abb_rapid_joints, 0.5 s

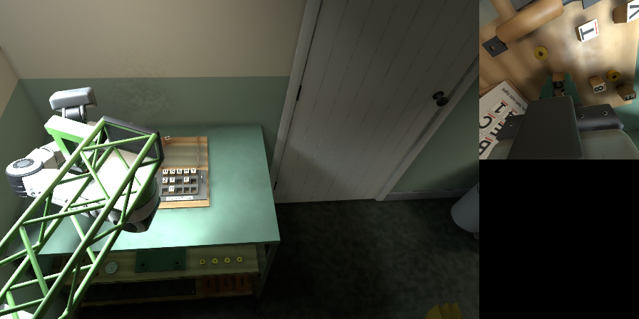R joints -94 84 111 98 -80 -71 73, 643 308 55, 0 0 -100, -98 -18 0, 23. Torso joints 499. Base. Camera -30 -364 1266, 59 14 -79, 31 -95 6
MoveAbsJ [-94.0,83.6,110.6,97.5,-80.3,-70.7,73.4], vmax, fine, tool0;
g_MoveTo 22.8;
Set_torso [498.7];
Set_base [0.0,0.0,0.0];

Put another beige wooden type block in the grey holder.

MoveAbsJ [-93.1,87.0,103.7,105.4,-83.4,-77.8,64.2], vmax, fine, tool0;
g_MoveTo 0.0;
Set_base [-0.1,0.2,0.0];
